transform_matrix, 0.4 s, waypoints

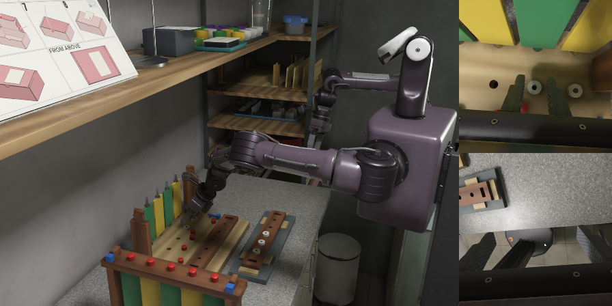R 440 -345 232, 5 29 -95, 11 -95 -29, 110. L 707 126 68, 54 12 -83, 22 -98 0, 28. Base. Camera -130 1121 828, 51 -78 -37, -84 -55 0
right matrix: 0.993 0.109 0.052 0.440 0.089 -0.952 0.292 -0.345 0.082 -0.285 -0.955 0.232; gripper: 0.110
left matrix: 0.810 0.221 0.543 0.707 0.183 -0.975 0.124 0.126 0.557 -0.001 -0.830 0.068; gripper: 0.028
base: 0.000 0.000 0.000

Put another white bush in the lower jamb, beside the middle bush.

right matrix: 0.993 0.109 0.052 0.440 0.090 -0.952 0.292 -0.345 0.082 -0.285 -0.955 0.232
left matrix: 0.810 0.221 0.543 0.709 0.183 -0.975 0.124 0.126 0.557 -0.001 -0.830 0.041
